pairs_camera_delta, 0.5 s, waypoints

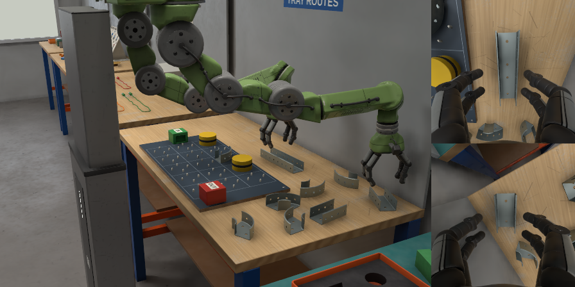R 508 104 1382, 10 93 35, -100 9 3, 70, tips 18 -43 147, 18 43 147, -18 43 147, -18 -43 147. L 230 -7 1698, 0 94 34, 89 -15 42, 70, tips 19 43 146, 18 -43 146, -18 -42 146, -18 42 146. Base. Camera 1475, -2 -94 -34

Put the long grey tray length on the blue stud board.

R: position x=-1 y=-1 z=+0 grip=+1 thumb thumb_x=+0 thumb_y=+0 thumb_z=+0 index index_x=+0 index_y=+0 index_z=+0 middle middle_x=+0 middle_y=+0 middle_z=+0 ring ring_x=+0 ring_y=+0 ring_z=+0 | L: position x=+13 y=+2 z=+0 rotation rx=-0.3 ry=-3.0 rz=-2.2 grip=+1 thumb thumb_x=+0 thumb_y=+0 thumb_z=+0 index index_x=+0 index_y=+0 index_z=+0 middle middle_x=+0 middle_y=+0 middle_z=+0 ring ring_x=+0 ring_y=+0 ring_z=+0 | base forward=+0 left=+0 turn_left=+0.0
